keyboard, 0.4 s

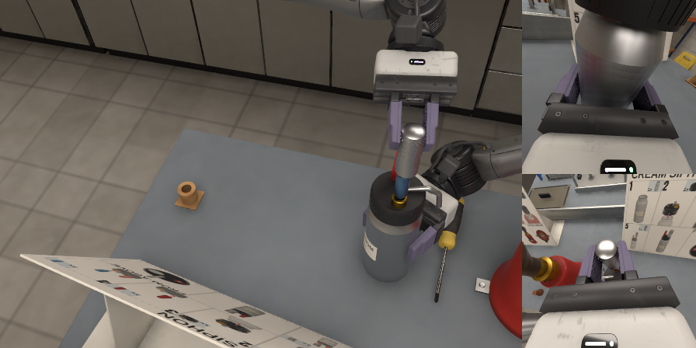R 136 514 451, -13 45 -88, -99 -1 15, 28. L 137 752 466, -74 1 -68, -68 0 74, 78. Camera 843, -7 78 62, 100 9 0

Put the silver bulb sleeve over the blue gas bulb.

R> a2 f10 x11 L> x12
